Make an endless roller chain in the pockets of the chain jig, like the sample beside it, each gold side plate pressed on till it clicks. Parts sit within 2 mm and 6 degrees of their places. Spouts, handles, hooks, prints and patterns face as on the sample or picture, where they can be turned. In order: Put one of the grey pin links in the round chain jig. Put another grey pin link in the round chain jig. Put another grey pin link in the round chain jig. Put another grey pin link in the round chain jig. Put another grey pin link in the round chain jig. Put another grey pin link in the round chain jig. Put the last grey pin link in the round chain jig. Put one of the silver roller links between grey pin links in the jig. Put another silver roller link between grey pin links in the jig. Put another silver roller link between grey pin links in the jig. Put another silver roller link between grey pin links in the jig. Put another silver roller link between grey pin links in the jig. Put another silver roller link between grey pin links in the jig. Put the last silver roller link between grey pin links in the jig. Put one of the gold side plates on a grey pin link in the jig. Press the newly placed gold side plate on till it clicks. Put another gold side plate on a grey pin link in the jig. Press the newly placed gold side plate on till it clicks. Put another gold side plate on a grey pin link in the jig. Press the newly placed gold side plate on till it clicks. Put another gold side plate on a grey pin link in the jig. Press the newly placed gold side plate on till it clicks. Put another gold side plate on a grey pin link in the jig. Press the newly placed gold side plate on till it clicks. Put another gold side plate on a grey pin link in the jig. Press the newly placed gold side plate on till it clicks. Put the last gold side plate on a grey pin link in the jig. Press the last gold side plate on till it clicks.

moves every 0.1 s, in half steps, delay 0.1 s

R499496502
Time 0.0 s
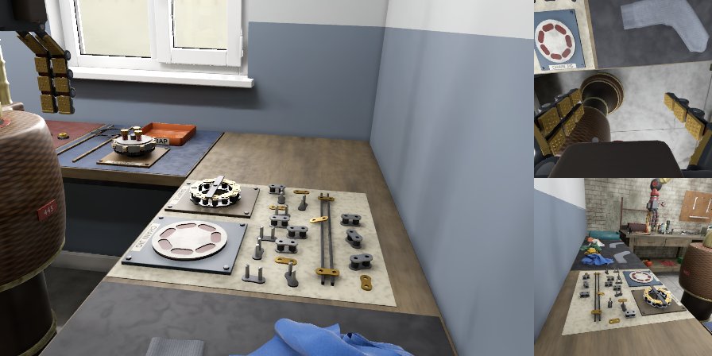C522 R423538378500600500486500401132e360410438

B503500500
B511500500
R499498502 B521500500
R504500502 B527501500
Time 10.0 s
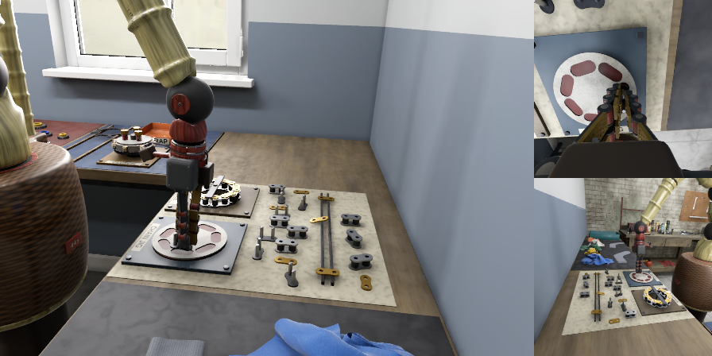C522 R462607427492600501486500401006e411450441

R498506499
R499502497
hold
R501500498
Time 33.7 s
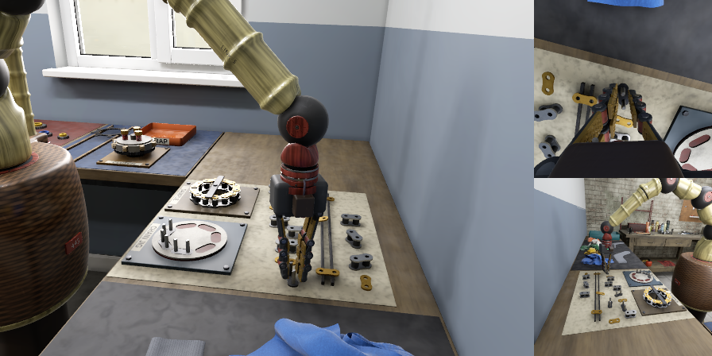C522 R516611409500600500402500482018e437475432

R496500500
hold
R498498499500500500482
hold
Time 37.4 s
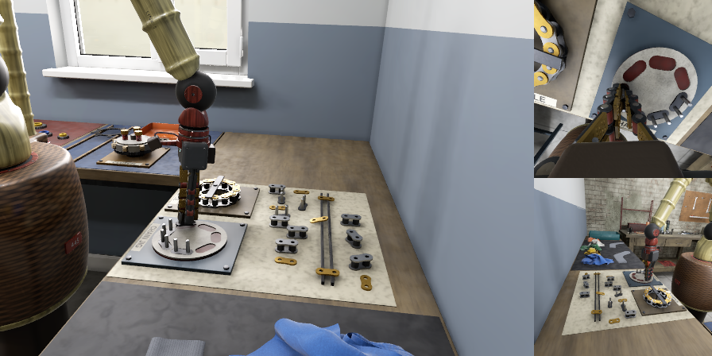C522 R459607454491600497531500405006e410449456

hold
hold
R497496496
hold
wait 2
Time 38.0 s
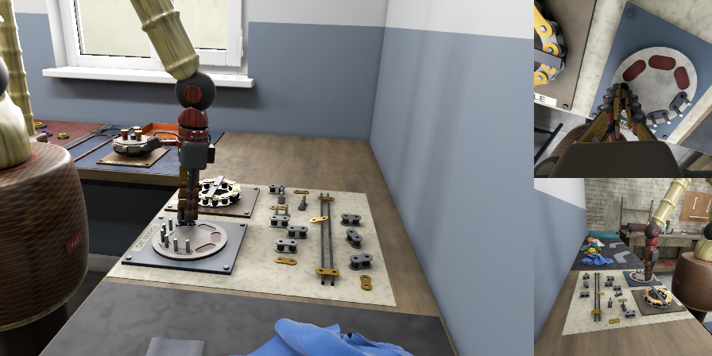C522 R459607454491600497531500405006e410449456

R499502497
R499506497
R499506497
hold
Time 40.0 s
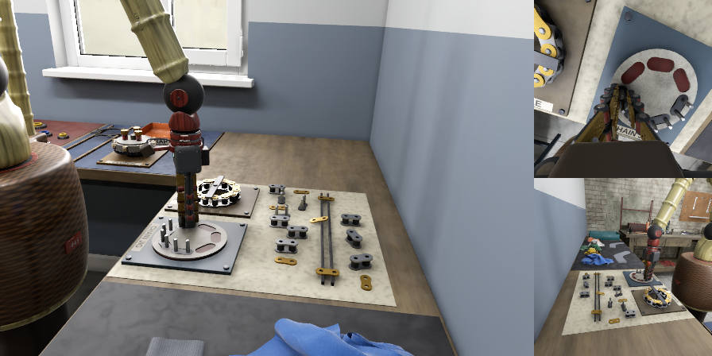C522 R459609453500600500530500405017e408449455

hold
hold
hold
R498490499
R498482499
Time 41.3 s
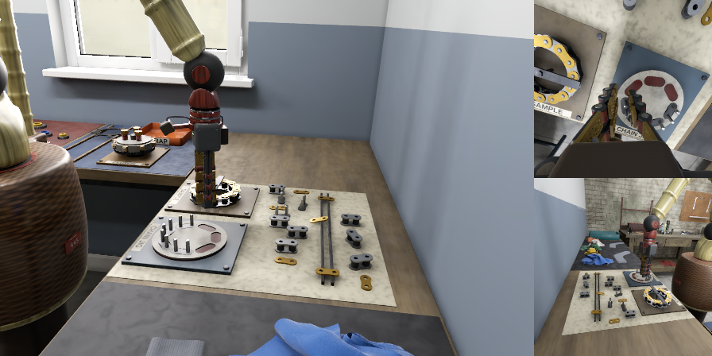C522 R472598459500600500528500404018e408446458

R615496547501506498500
R615498547501506498500
R609506545501506498500
R599514542502506496500
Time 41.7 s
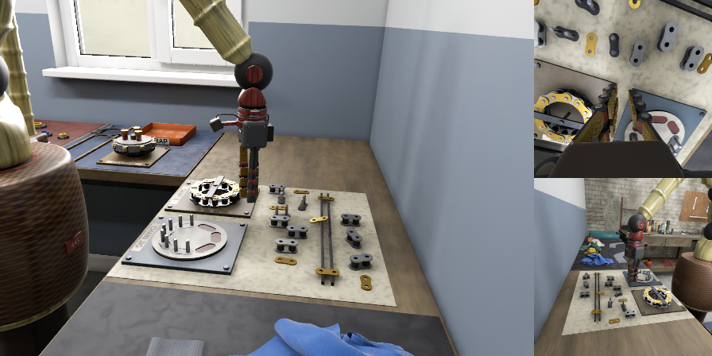C522 R496599469499600500523500403018e422455463

R576518531
R551518519501504498500
R524510509
R505504503
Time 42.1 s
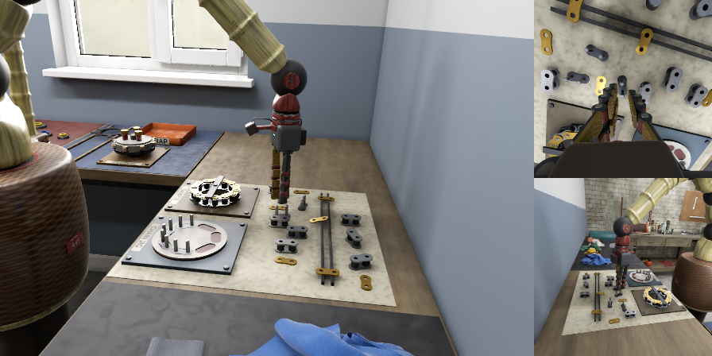C522 R513603476499600500520500402018e433466467

R498500499
hold
hold
hold
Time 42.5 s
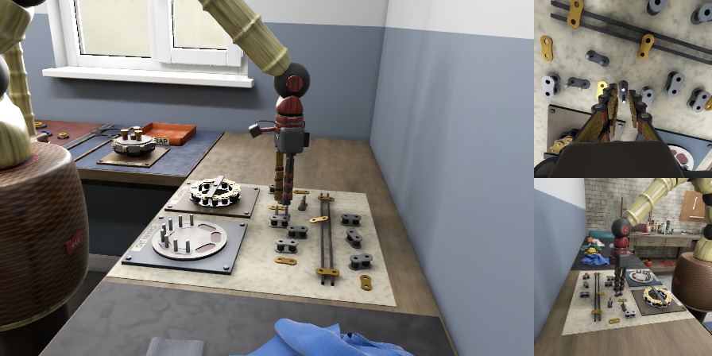C522 R515604477500600500519500402018e434467467

R497504496
R497512496
R496526498
R498532499
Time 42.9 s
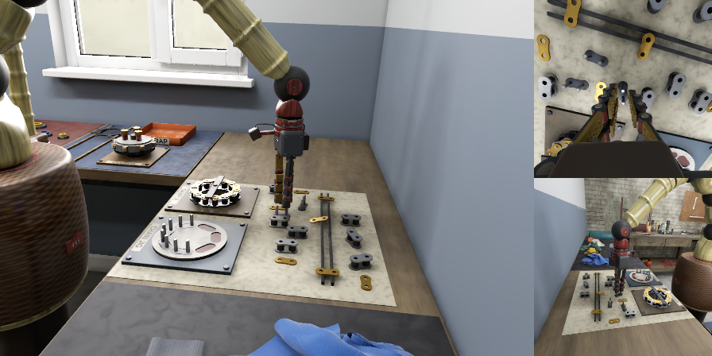C522 R514606476500600500519500402018e435468467

R498528499
R499518497
hold
R496498498
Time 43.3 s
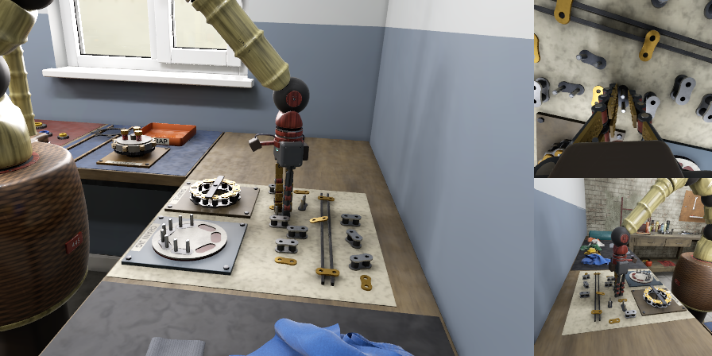C522 R515612476499600500519500402018e437471467

hold
R498496499501500498482
hold
hold
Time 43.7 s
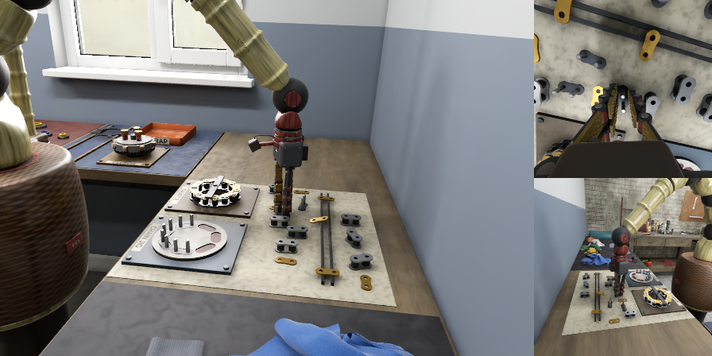C522 R515612476500600500519500402018e437471467

hold
hold
hold
hold
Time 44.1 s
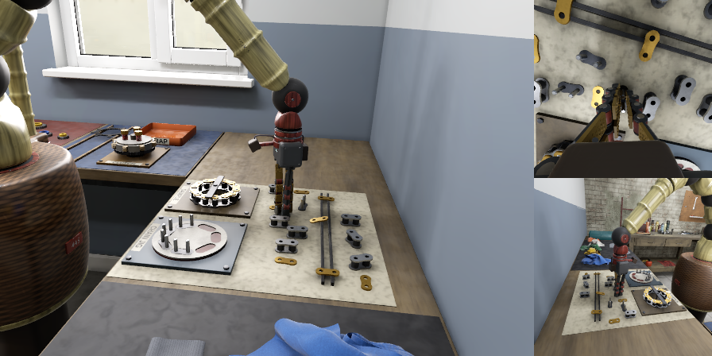C522 R515612476500600500519500402007e437471467

hold
hold
hold
hold
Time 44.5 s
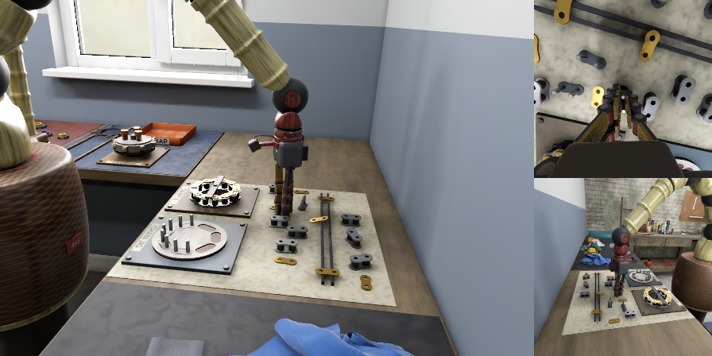C522 R515612476500600500519500402006e437471467

hold
R496490498
R496480498
R493458497500504500500
R485438491499512502500
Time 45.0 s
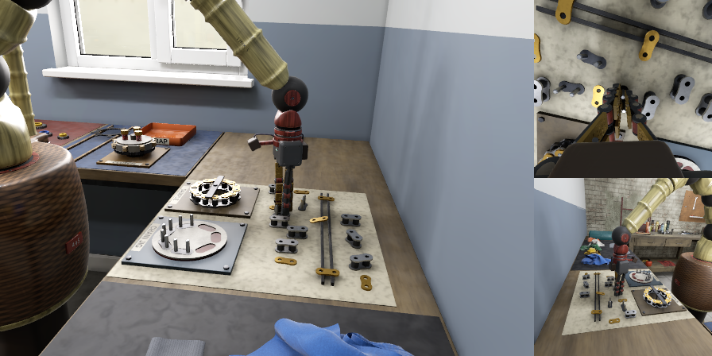C522 R514610476500600500519500402006e436470467

R464432478499524502500
R439442465500536504500
R417464450500542504500
R404484441501544507500
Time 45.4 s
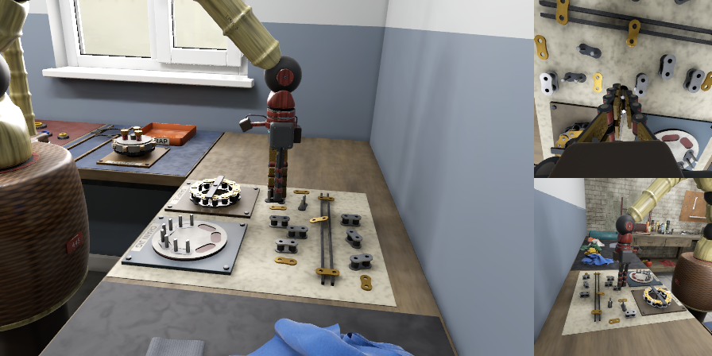C522 R508599473500600500504500400006e428461465

R395502437500544509500
R396510435501544507500
R398522439501542507500
R407532445501542507500
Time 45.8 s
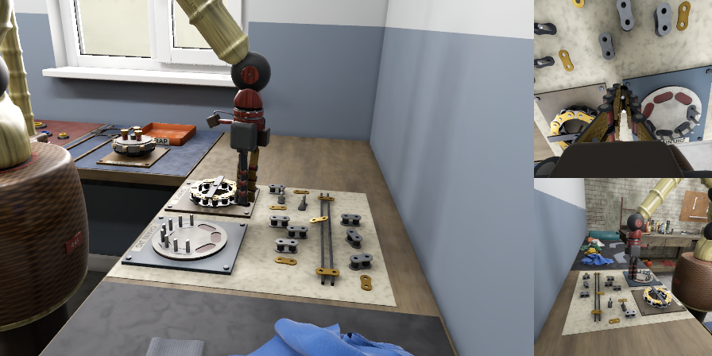C522 R487598460496600502472500404006e418452458

R429536458500538504500
R452532471501532503500
R476520486501520503500
R489510495
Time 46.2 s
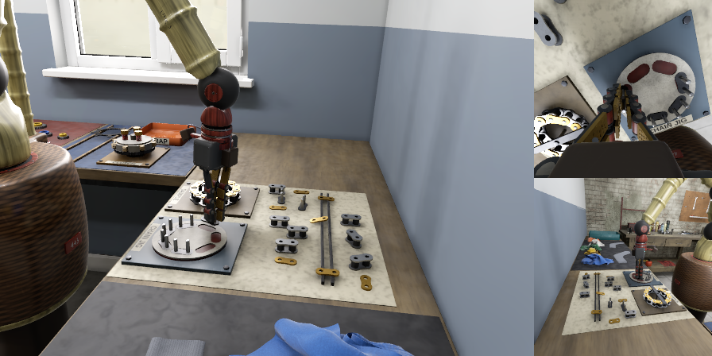C522 R472605451494600504448500415006e415452453

hold
hold
hold
R497496496
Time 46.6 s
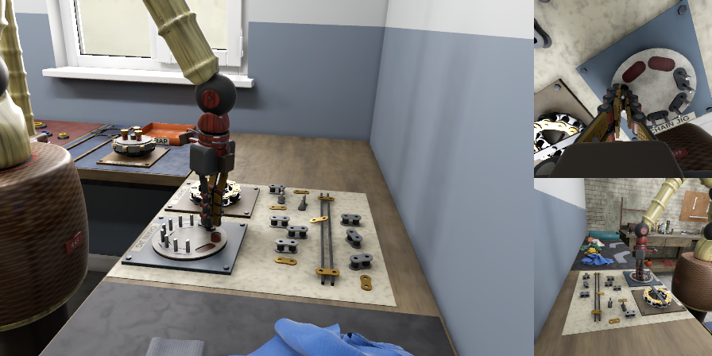C522 R471607451493600505444500417006e415453452

hold
hold
R498502499
R498506499
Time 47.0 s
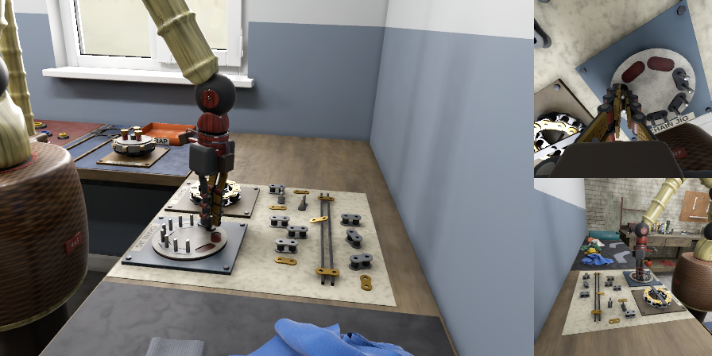C522 R471607451493600505445500417006e415453452

R498506499
R500502500
R501498498
R502498496499500497500
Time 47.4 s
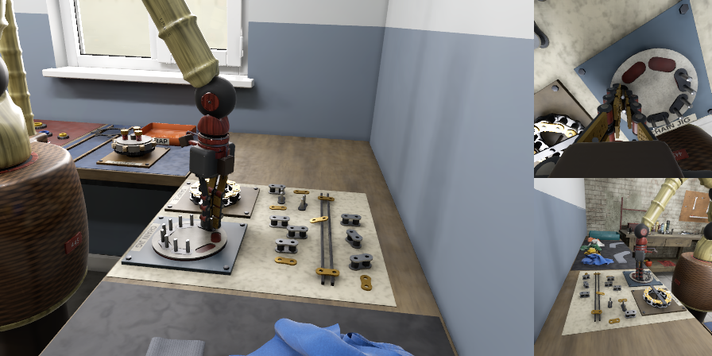C522 R471609451493600505445500417006e416453452

R500498496496500494500
R496498498494500490500
R496500498494500490500
R496498500495500491500
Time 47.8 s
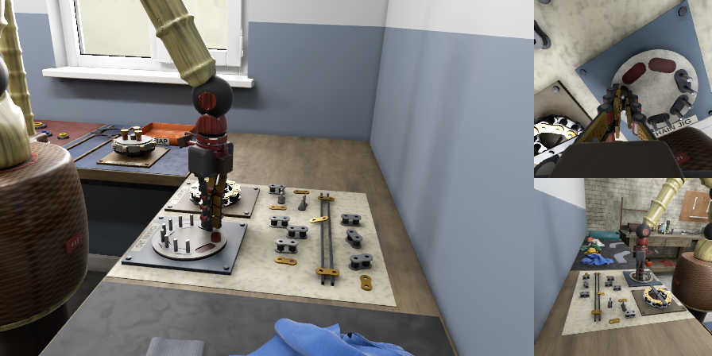C522 R471609451497600502445500417006e415453453

R496498498498500495500
hold
R498498499
hold
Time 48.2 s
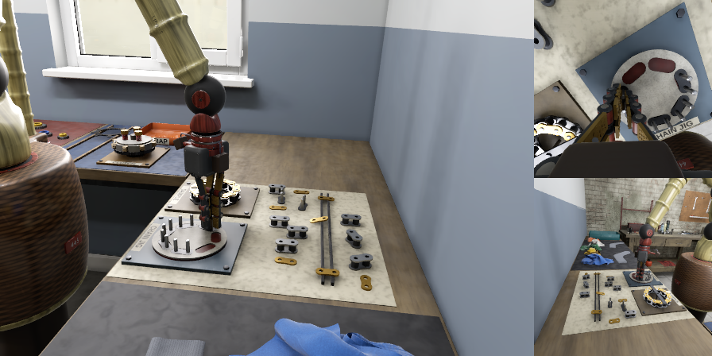C522 R471609451501600500445500417006e413452454

R498498499500500500512
hold
hold
hold
hold
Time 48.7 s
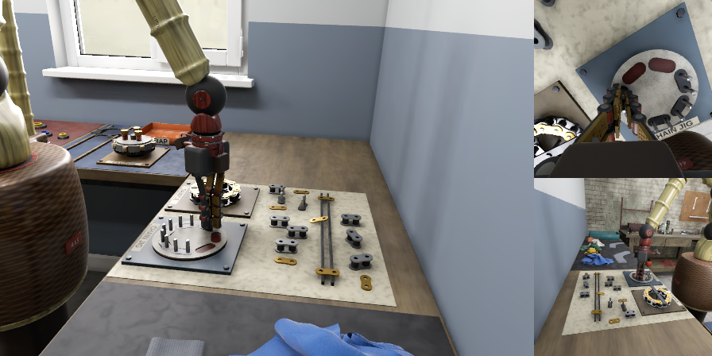C522 R471609451500600500445500417006e414452454

hold
hold
hold
hold
hold
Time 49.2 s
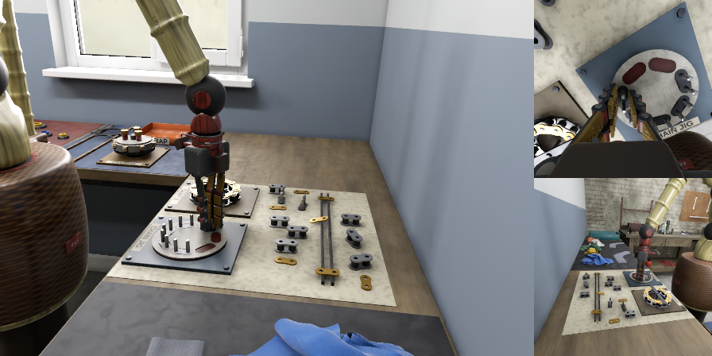C522 R471609451500600500445500417018e414452454

R497490496
R497482496
R498464499
R498452499
R500450500498502499500
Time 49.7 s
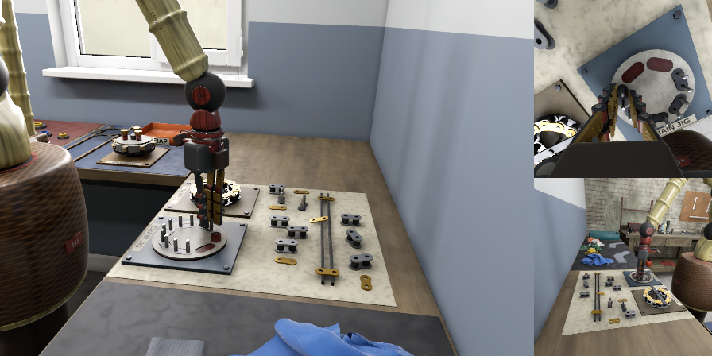C522 R471606451500600500445500417018e411450454

R499464502500504500500
R511480514500516500500
R528492531500530500500
R551496557500542500500
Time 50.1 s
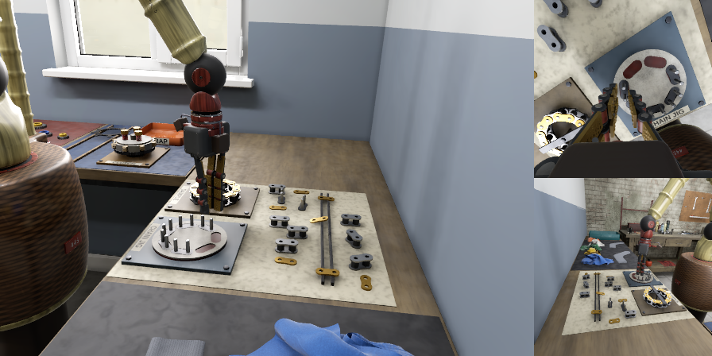C522 R472598452501600499441500420018e407446455

R570496577502548501500
R581496591502552501500
R586498598503552499500
R587498601501552498500
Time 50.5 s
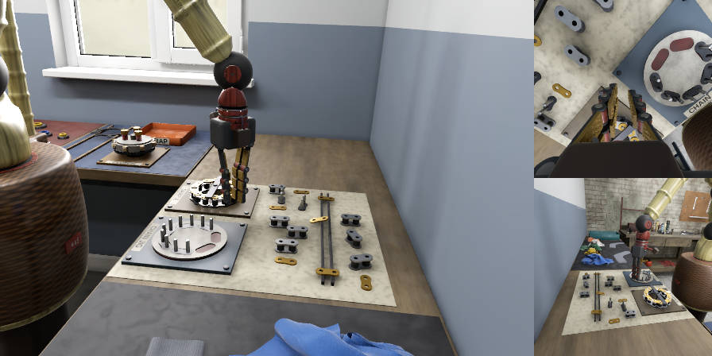C522 R486598467500600499418499443018e415451462

R585498600501552498500
R584506595503552499500
R576514587504552497500
R560518566504548497500
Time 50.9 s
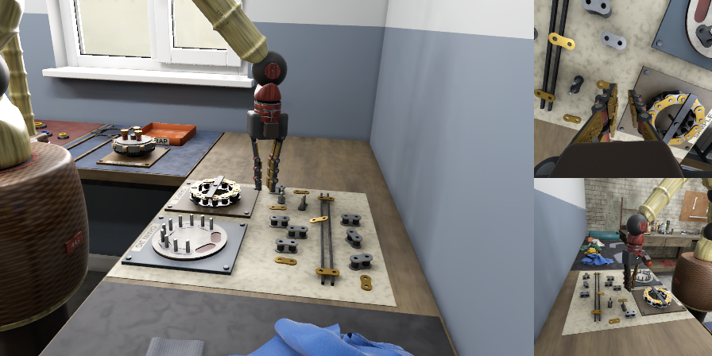C522 R504599488499600499403499477018e427460473

R539518545502538496500
R517510519502524496500
R505504504
R499498497503502499500
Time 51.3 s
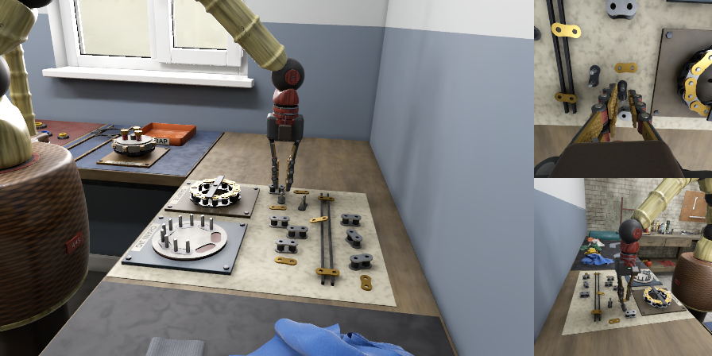C522 R513604499500600499400500504018e433468478

hold
hold
R498504499
R496514498
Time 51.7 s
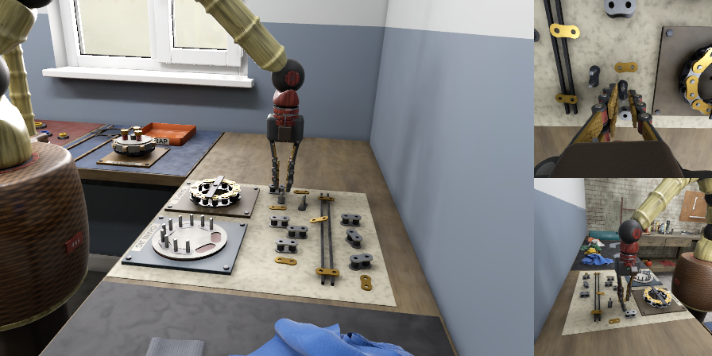C522 R514604498500600500400500505018e433469478

R496526498
R497532496
R497528496
R498518499
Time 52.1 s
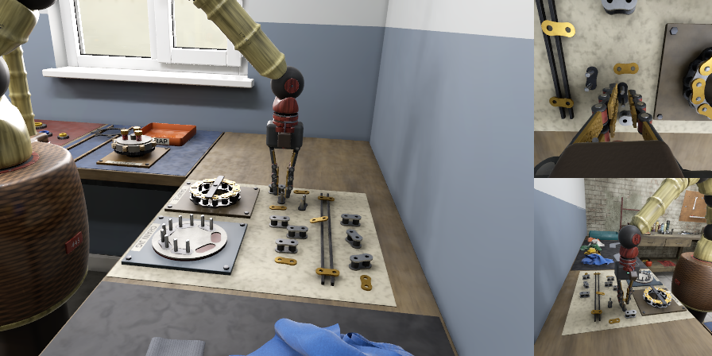C522 R513609498500600500400500505018e435472478

R498506499
hold
hold
R496496498500500500482
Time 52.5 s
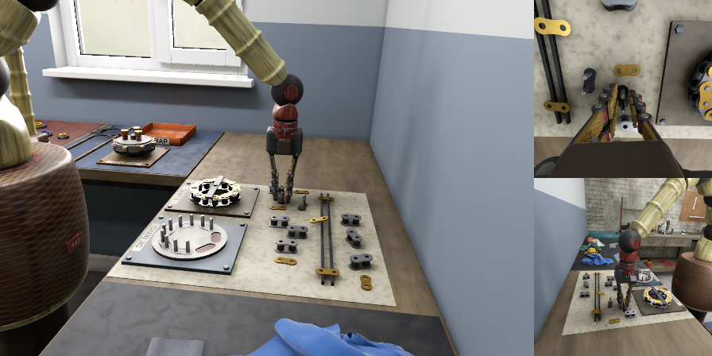C522 R513612498500600500400500505018e436473479

hold
hold
hold
R498496499
hold
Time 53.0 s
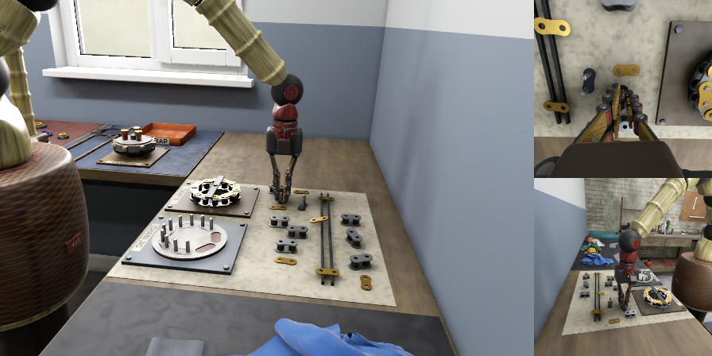C522 R513612498500600500400500505007e436473479

hold
hold
hold
hold
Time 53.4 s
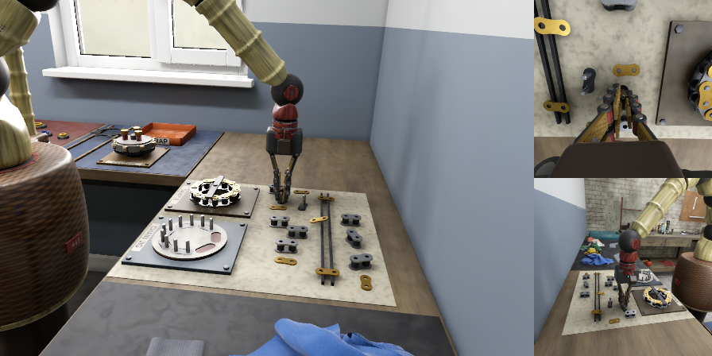C522 R513612498500600500400500505006e436473479

R498490499
R497478496
R494456493
R488438483
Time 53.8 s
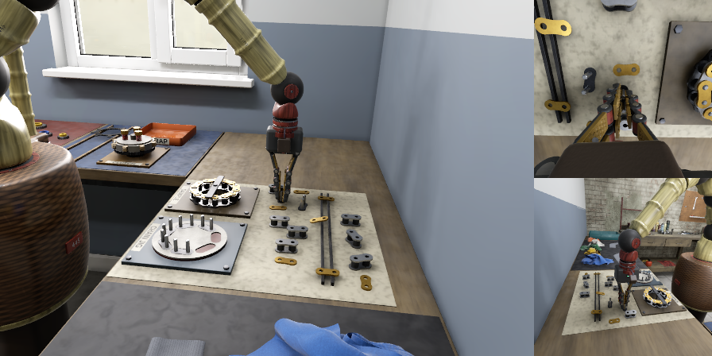C522 R513611498500600500400500505006e436472478

R476432462503496499500
R457442436502494501500
R442464411504494502500
R434482396504494502500
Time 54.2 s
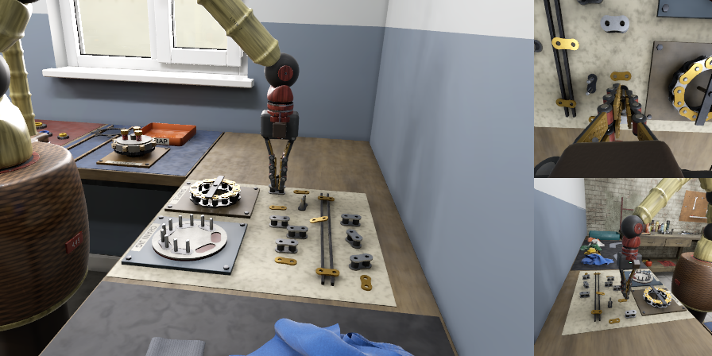C522 R509599491501600501400501503006e428462473

R428496386504494502500
R428496386504494502500
R426504385504494502500
R428510386504492502500
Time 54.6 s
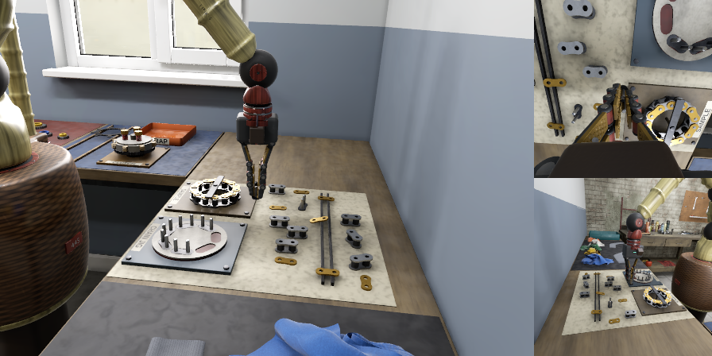C522 R495597469500600505400500499006e420454461

R430522392502492501500
R436530401502494501500
R450536423502494501500
R467532449
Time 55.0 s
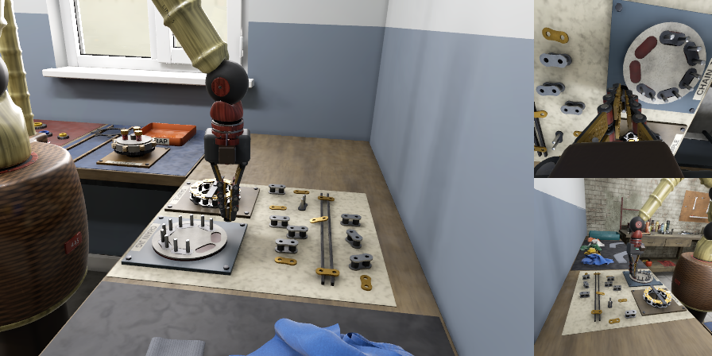C522 R481602447500600508400500494006e414452449

R482522474
R494510490
R498502499500498500500
hold
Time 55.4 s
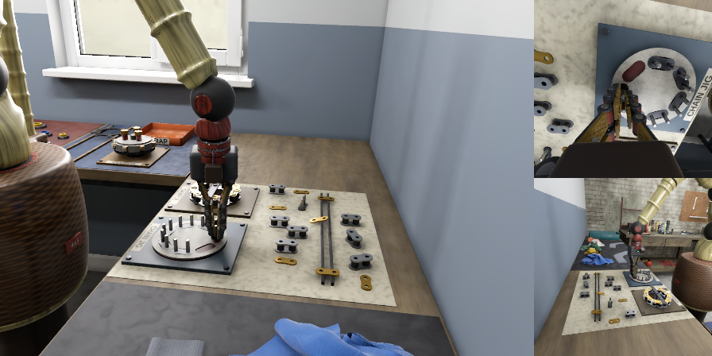C522 R476607440499600508400500492006e415454445

R498496499500500500500
hold
hold
R498502499
